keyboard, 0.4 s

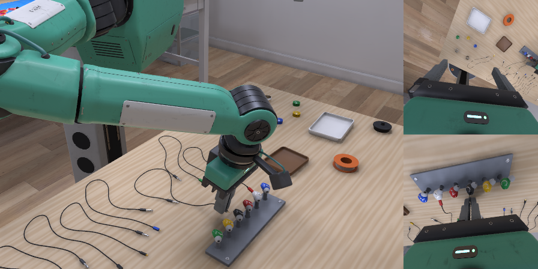R 40 491 560, -16 98 13, -61 0 -79, 4. L 232 188 956, 0 100 0, -31 0 -95, 110. Camera 525, 0 52 86, 100 0 0

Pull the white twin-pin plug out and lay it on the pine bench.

R> a5 f20 s6 k6 l8 x4
